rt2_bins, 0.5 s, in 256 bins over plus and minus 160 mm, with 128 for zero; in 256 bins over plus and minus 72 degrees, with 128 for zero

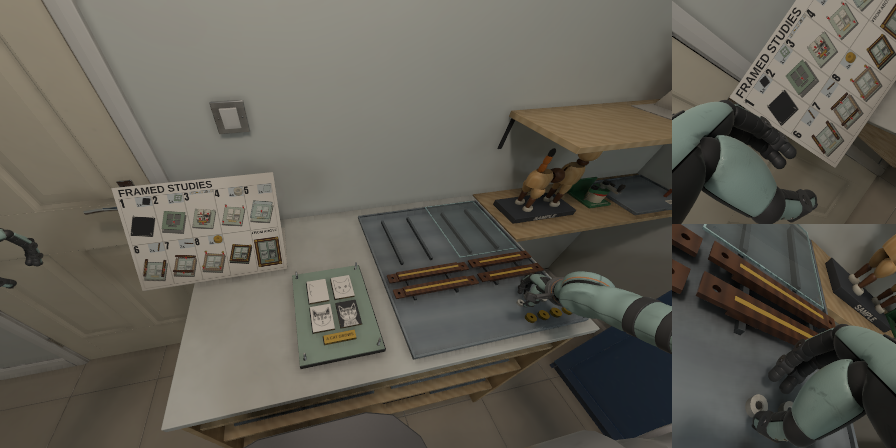R 342 -601 37, 0 0 -100, 86 -50 0, 26, tips 13 20 104, 20 59 106, 5 58 105. L 440 446 312, 0 0 -100, -97 25 0, 30, tips 12 -18 104, 17 -61 105, 4 -61 105. Base. Head -12 42. Camera 82 -17 667, 71 -15 -69, -20 -98 0

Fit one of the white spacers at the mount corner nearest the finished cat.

0 128 128 113 128 128 128 172 128 128 128 128 128 128 128 128 128 128 128 128 128 128 128 158 128 128 128 128 128 128 128 128 128 128 128 128 128 128
